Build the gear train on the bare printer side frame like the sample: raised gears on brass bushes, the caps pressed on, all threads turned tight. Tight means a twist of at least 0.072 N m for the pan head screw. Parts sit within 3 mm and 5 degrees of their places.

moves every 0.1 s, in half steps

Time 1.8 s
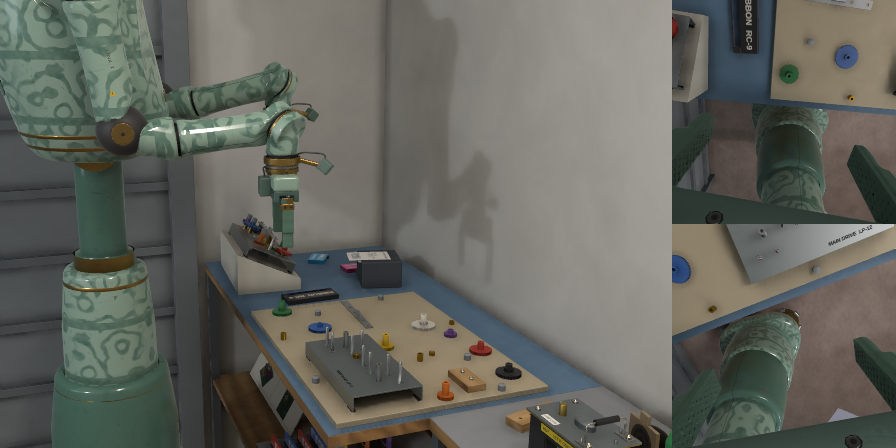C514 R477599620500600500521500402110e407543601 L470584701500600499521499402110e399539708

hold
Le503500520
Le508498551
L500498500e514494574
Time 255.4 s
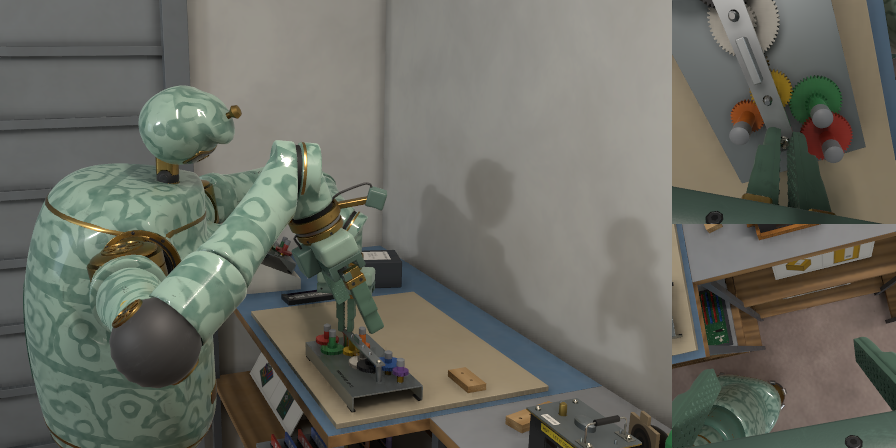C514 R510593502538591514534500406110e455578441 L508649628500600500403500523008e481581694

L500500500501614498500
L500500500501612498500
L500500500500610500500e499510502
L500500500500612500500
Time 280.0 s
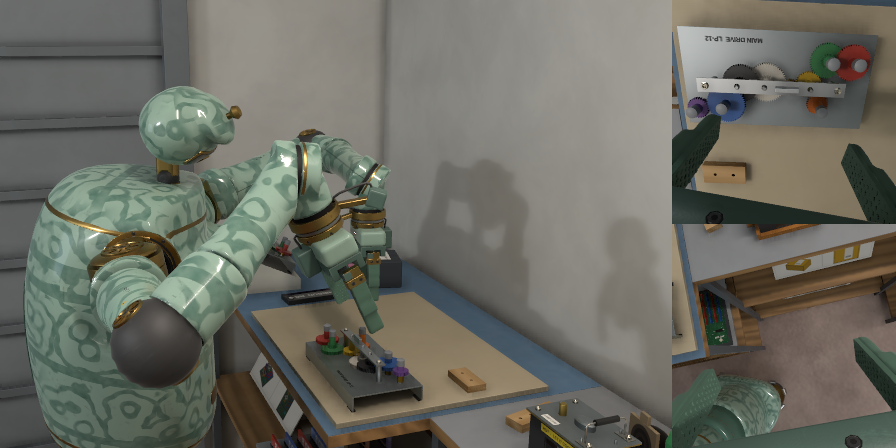C514 R510593502538591514534500406110e455578441 L518623613500600500484500599100e490564680

hold
hold
hold
hold
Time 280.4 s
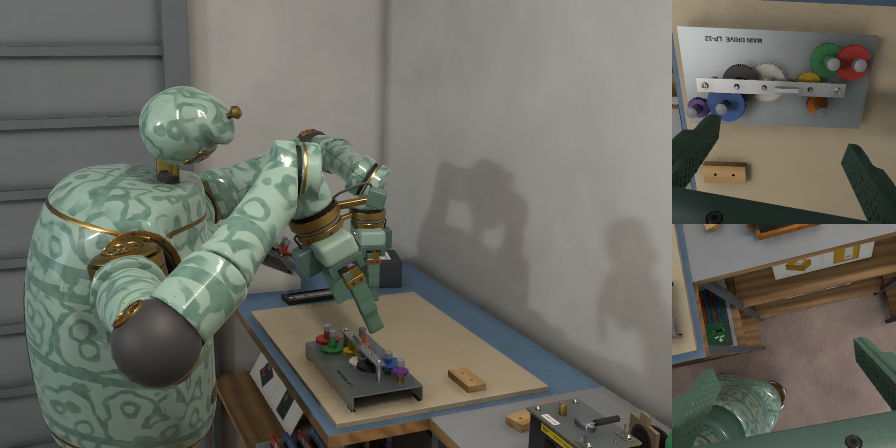C514 R510593502538591514534500406110e455578441 L518623613500600500484500599100e490564680

done
